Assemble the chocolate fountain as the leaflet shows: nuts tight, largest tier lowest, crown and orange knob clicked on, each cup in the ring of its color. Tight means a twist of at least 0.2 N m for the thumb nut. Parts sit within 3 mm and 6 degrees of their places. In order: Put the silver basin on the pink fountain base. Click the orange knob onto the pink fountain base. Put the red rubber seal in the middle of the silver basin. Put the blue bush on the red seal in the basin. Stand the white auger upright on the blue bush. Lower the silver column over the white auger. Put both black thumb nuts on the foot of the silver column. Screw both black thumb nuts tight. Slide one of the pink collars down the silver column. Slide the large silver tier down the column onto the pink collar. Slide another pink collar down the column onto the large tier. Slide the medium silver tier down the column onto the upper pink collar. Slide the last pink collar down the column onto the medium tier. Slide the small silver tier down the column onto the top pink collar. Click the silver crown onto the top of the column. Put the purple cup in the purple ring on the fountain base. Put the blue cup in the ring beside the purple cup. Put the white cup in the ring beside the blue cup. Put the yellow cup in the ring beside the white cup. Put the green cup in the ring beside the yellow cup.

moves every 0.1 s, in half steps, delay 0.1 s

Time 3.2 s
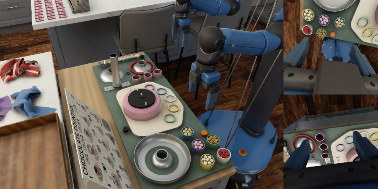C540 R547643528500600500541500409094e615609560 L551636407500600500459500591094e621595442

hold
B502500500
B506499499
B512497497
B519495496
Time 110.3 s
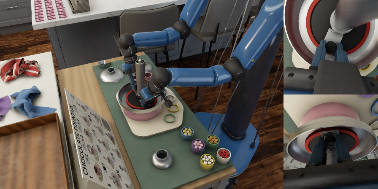C540 R491679478515589457594500533024e550631539 L501680451478589540587499549024e593635449

R498502499500604500500 L501500498500604500500
R498502499500604500500 L501500498500604500500
R498502499500602500500 L501500498500602500500
R498502499500588500500 L501500498500588500500
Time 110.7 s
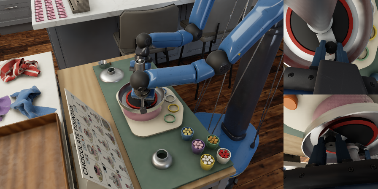C540 R491679478476589461585500448024e570639545 L501680451517589543593500463024e568618444

R498502499498566499500 L501500498500566500500
R500500500497542501510 L501500498500542500510
R500500500499518502509 L501500498500518500509
R500500500500504500500
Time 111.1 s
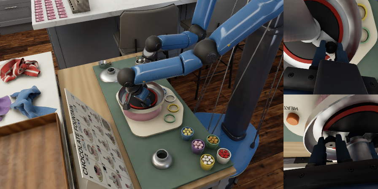C540 R491679478464589471563500422024e572639545 L501680451531589535575499434024e560611445

hold
hold
R500500500
R500500500500490500500 L500498500500490500500
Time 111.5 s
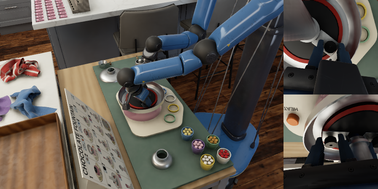C540 R491680478464589471563500422033e572639545 L501680451531589535575500434033e560610445

R500500500500470500500 L500500500500470500500
R500500500500446500500 L499500502500444500500
R500500500500420500500 L499500502500420500500
R501498498500404500500 L500500500500406500500
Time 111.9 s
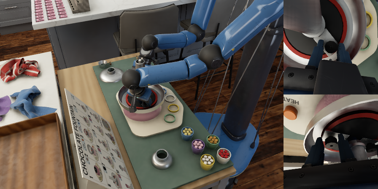C540 R491680478475589462583500445033e571639545 L501680451519589542592499461033e565616444

R503498499500398500500 L502500501500398500500
R502498501500396500500 L499500502500396500500
R500498500500396500500 L499500502502396501500
R500500500500396500500 L498500499502396501500
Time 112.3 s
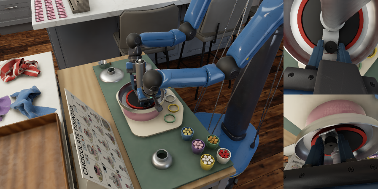C540 R491680478509589455598500519033e558635542 L501680451484589543593500536033e585630446

R501500503500394500500 L500500500500394500500
R501498503500396500500 L500500500500396500500
R500498500501400503500 L500500500500400500500
R500498500501408503500 L500500500499408502500
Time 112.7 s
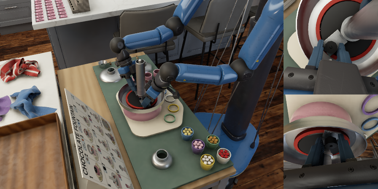C540 R491680478541589478547500588033e536619529 L501680451457589514531500595033e605639454

R499498502500430500500 L500500500499428502500
R502498501500454500467 L500500500502454501467
R502500501500478500500 L500498500502480501500
R500500500 L500498500500494500500
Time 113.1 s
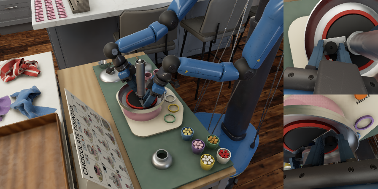C540 R491680478546589495511500599033e531611523 L501680451454589498494500600033e607639457

hold
hold
hold
R500500500500508500500 L501500498500508500500
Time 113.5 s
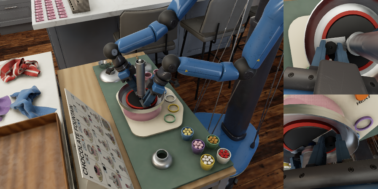C540 R491680478546589495511500599024e530610522 L501679451454589497493500600024e607639457

R500500500500526500500 L501500498500526500500
R500500500502550501500 L501500498500550500500
R500500500502576501500 L500502500500576500500
R500500500500592500500 L500502500498592499500
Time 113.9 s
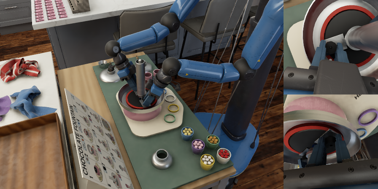C540 R491680478541589479546500589024e536619529 L501679451456589514529500596024e605639454

R500500500500600500500 L500502500498600499500
R500502500500604500500 L503502499498604499500
R498502499500604500500 L503502499498604499500
R498502499500604500500 L501502498498604499500
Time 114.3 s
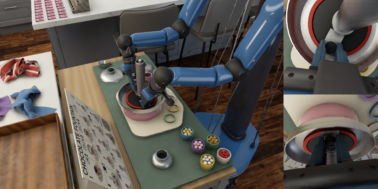C540 R491680478519589458592500540024e548630538 L501679451474589538583500556024e595635450

R498502499500606500500 L501502498500606500500
R498502499500604500500 L501502498500606500500
R498502499500602500500 L501502498500602500500
R500500500500594500500 L501502498500594500500
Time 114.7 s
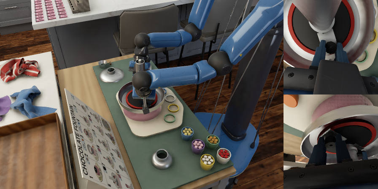C540 R491680478479589459589500454024e569639545 L501679451514588544596500471024e570620444

R500500500500574500500 L501502498500576500500
R500500500500550500500 L501502498500552500500
R500500500500526500500 L501502498500526500500
hold
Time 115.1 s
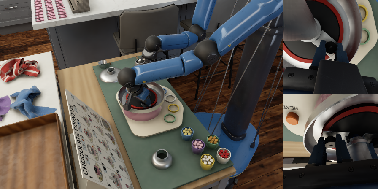C540 R491680478465589471564500423024e572639545 L501679451530588536577500436024e561611445

L501502498499502502500
hold
hold
R500500500500500500510 L501502498500502500510
R500500500500500500509 L501502498500502500509
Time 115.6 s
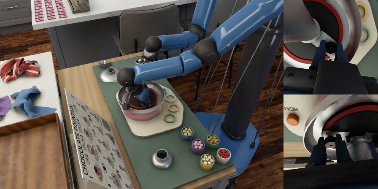C540 R491680478464589471563500422024e572639545 L501679451531588535576500435024e560611445

hold
hold
hold
L500498500
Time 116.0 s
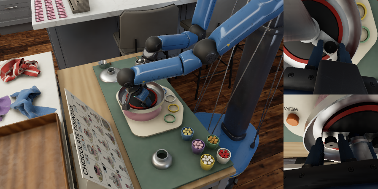C540 R490680478464589471563500422033e572639545 L501680451531588535575500434033e560610445

R500500500500496500500 L500498500500494500500
R500500500500478500500 L499498502500478500500
R500500500500456500500 L499500502500456500500
R500500500500430500500 L500500500499430502500
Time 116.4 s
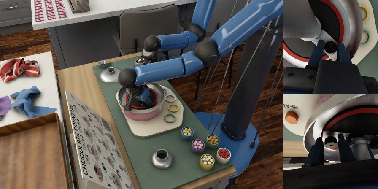C540 R491680478468589467572500430033e572639545 L501680451526589538583500444033e562612444

R503498499500410500500 L500500500500410500500
R503498499500400500500 L502500501500400500500
R500500500500396500500 L500500500500396500500
R500498500500396500500 L499502502502396501500
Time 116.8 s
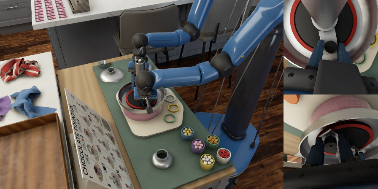C540 R491680477496589454600500492033e564637544 L501680451496589545600500509033e578626445

R501498503500396500500 L499500502502396501500
R501500503500396500500 L500500500500396500500
R500498500500396500500 L500500500500396500500
R500498500501398503500 L500500500500398500500
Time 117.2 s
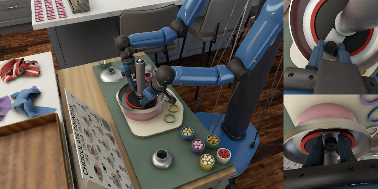C540 R491680478531589465576500566033e546628536 L501680451464589529563500578033e597636451

R502498501501402503500 L501500498500402500500
R502498501500420500500 L501500498502420501500
R500498500500444500467 L500500500501444503467
R499500502500470500500 L500500500500470500500
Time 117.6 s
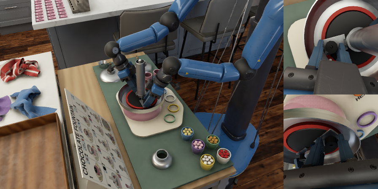C540 R491680478546589491519500598033e532614525 L501680450454589501502500600033e607639456

L500500500500490500500
hold
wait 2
L501500498500502500500
R500500500501518503500 L501500498500518500500
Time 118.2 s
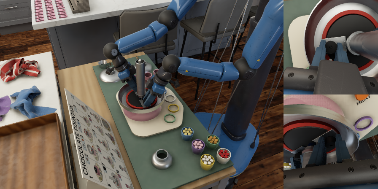C540 R491680478546588495511500599024e530610522 L501680451454589497493500600024e607639457

R500500500501540503500 L501500498500540500500
R500502500500566500500 L500500500500566500500
R500502500500588500500 L500500500500588500500
R501502498502600501500 L500500500500600500500
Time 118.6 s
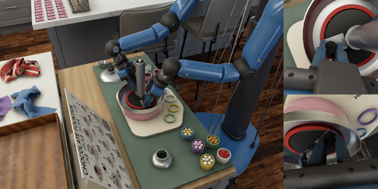C540 R491680478543589482539500592024e535617528 L501680451455589511522500597024e606639455

R500502500500604500500 L500500500500604500500
R501502498500604500500 L502500501500604500500
R500502500500604500500 L502500501500604500500
R500502500500604500500 L502500501498606499500
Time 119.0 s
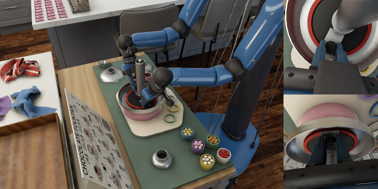C540 R491680478518589458592500538024e551632539 L501680451475589539584500554024e593634448

R500502500500604500500 L503500499498604499500
R498502499500604500500 L503500499500602500500
R500502500500600500500 L503500499500600500500
R500502500500584500500 L503500499500584500500
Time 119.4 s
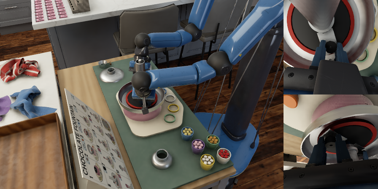C540 R491680478482589458592500461024e568638545 L501680451510589545597500478024e572622444

R500500500500562500510 L503500499500560500510
R500500500500536500509 L503500499500534500509
L503500499500514500500
hold
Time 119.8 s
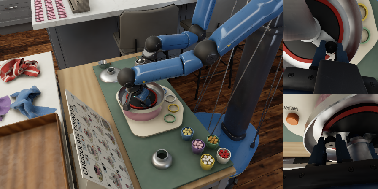C540 R491680478465589471563500423024e572639545 L501680451530589535576500435024e560611445

R500500500
hold
L500500500500498500500
R500500500500486500500 L497500501500484500500
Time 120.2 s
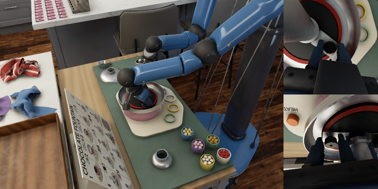C540 R491680478464589471563500422033e572639545 L502680451531589535575500434033e560611445

R500500500500466500500 L497500501500464500500
R500500500500440500500 L500498500499440502500
R501498498500416500500 L502500501499416502500
R503498499500404500500 L500500500500402500500
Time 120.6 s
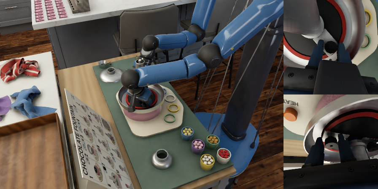C540 R490680478476589461585500448033e568639545 L501680451517589542593500464033e571621444

R502500501500398500500 L500500500501398498500
R500500500500394500500 L499500502502396501500
R500498500500394500500 L497500501502396501500
R502498501500396500500 L498500499500396500500
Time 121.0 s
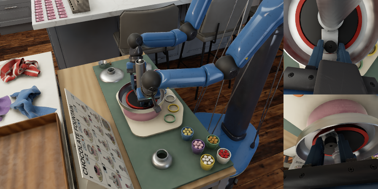C540 R491680477511589455597500524033e552632540 L501680451482589542592500540033e591634448

R501498503500396500500 L500500500500396500500
R501498503502398501500 L500500500500396500500
R500498500501400503500 L500500500500398500500
R500500500500412500500 L500500500501412503500
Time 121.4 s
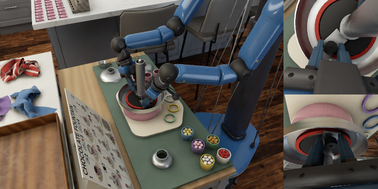C540 R491680478539589477552500586033e536619528 L501680451458589516536500593033e605639455

R500500500500434500500 L500500500501434503500
R502498501500460500467 L500500500500460500467
R501500503500484500500 L500500500500484500500
R500500500499496502500 L500498500500496500500
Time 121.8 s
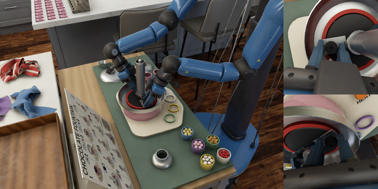C540 R491680478546589494513500599033e530611522 L501680451454589498495500600033e607639457

R500500500
hold
L501500498
hold
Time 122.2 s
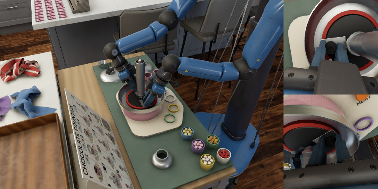C540 R491680478546589495511500599024e530611522 L501680451454589497493500600024e607639457

hold
R502500501500510500500 L501500498500510500500
R500500500500530500500 L501500498500530500500
R500500500500556500500 L501500498500556500500
R500500500500580500500 L502502501500580500500
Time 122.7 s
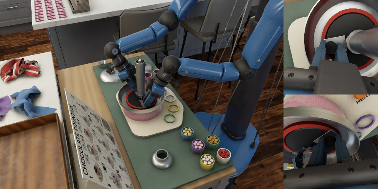C540 R491680478545589490521500598024e532613524 L501680451454589502504500600024e607639456

R500500500500596500500 L502502501500594500500
R500500500500602500500 L503502499500602500500
R501500498500604500500 L503502499498604499500
R501500498500604500500 L503502499498604499500
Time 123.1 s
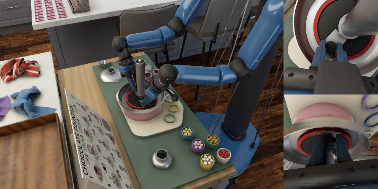C540 R491680478525589462584500554024e550630538 L501680451468589534573500568024e595635449

R500500500500604500500 L503502499498606499500
R500500500500606500500 L503502499498606499500
R498500499500604500500 L503502499498604499500
R498500499498600499500 L503502499498602499500
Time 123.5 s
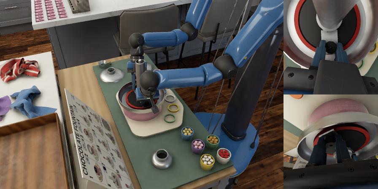C540 R491680478494589455599500487024e563637544 L501680451498589546600500505024e579627445

R500500500498592499500 L503502499498592499500
R500500500498572499500 L503502499500570500500
R500500500498546499500 L503502499500546500500
R500500500498520499500
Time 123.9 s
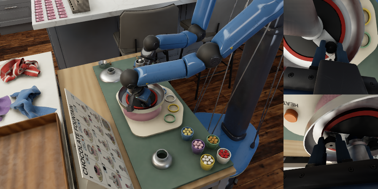C540 R491680478467589468570500428024e572639545 L501680451527589538581500442024e562613444

L501500498500504500500
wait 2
R500500500498500499510 L503500499500500500510
R500500500498500499509 L503500499500500500509
hold
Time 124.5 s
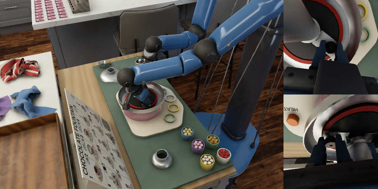C540 R491680478464589471563500422024e572639545 L501680451531589535575500434024e560611445

hold
hold
R500498500500500500500
R500500500500494500500 L497500501500492500500
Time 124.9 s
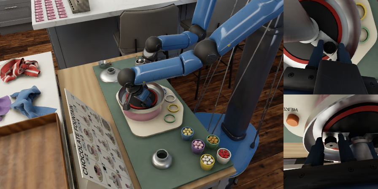C540 R491680478465589471563500422033e572639545 L502680451531588535575500434033e560611445

R501500498500474500500 L497500501500474500500
R501500498500450500500 L500500500500450500500
R500498500500426500500 L500500500500424500500
R502498501500408500500 L500500500500406500500
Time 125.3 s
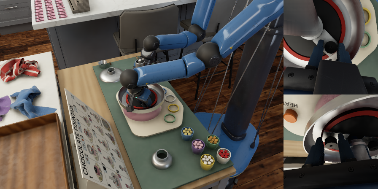C540 R490680478471589465577500436033e571639545 L501680451523589540587500451033e565615444

R503498499500398500500 L500500500500400500500
R500500500500396500500 L500500500500398500500
R500500500500396500500 L499500502500396500500
R502500501500394500500 L499500502500394500500
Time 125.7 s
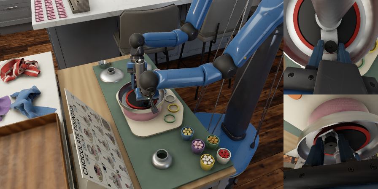C540 R491680478507589455599500515033e554633540 L501680451486589543595500532033e589633447

R501498503500394500500 L500500500502396501500
R499498502500396500500 L500500500502396501500
R500498500499400502500 L498500499500398500500
R502498501499406502500 L498500499500406500500
